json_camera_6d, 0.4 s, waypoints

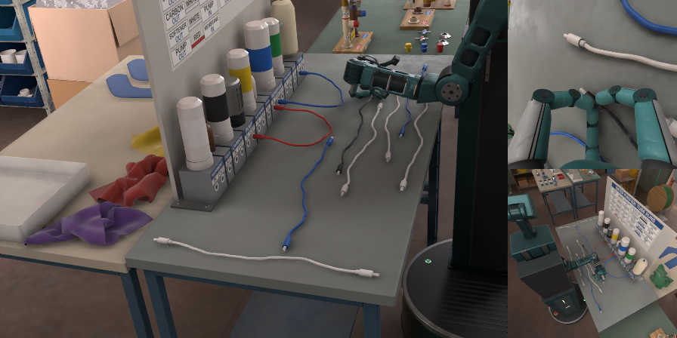R 370 -237 2003, 30 42 86, -23 90 -36, 8, tips 0 -7 130, 13 7 136, -13 8 136. Base. Camera 850, -12 -86 -50
{"arm": {"position": [0.370, -0.237, 2.003], "rotation": [0.927, 0.090, -0.363, -0.229, 0.905, -0.359], "gripper": 0.008, "thumb": [0.000, -0.007, 0.130], "index": [0.013, 0.007, 0.136], "middle": [-0.013, 0.008, 0.136]}, "base": [0.000, 0.000, 0.000]}

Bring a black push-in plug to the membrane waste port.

{"arm": {"position": [0.369, -0.254, 1.994], "rotation": [0.924, 0.090, -0.373, -0.232, 0.905, -0.357], "gripper": 0.000, "thumb": [0.000, -0.005, 0.131], "index": [-0.005, -0.003, 0.120], "middle": [0.005, -0.003, 0.120]}, "base": [0.000, 0.000, -0.001]}
